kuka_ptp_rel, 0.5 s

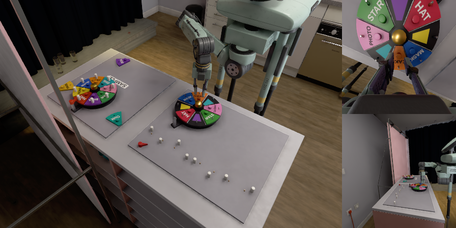R joints 97 108 -56 139 128 -96 21, 464 -80 107, 0 0 -100, 49 -87 0, 25. Torso joints 600. Base. Camera 1235 345 855, -54 -43 -72, -61 79 -1

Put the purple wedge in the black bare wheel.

PTP_REL {A1 -0.25, A2 0.57, A3 1.79, A4 -1.53, A5 1.59, A6 -1.41, A7 -0.14}
